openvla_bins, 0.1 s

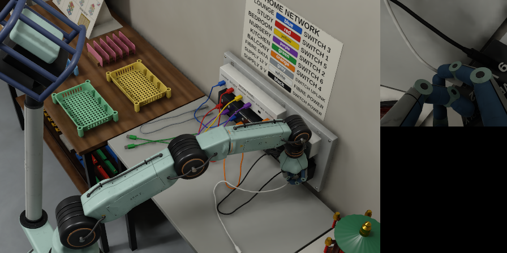R 343 182 1765, 8 68 73, 83 -46 33, 14, tips 0 28 102, 7 -4 140, -7 -3 140. Base. Camera 1465, 1 -72 -70

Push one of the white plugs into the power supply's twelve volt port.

128 127 127 130 131 125 30 128 128 128 128 128 128 128 128 128 128 128 128
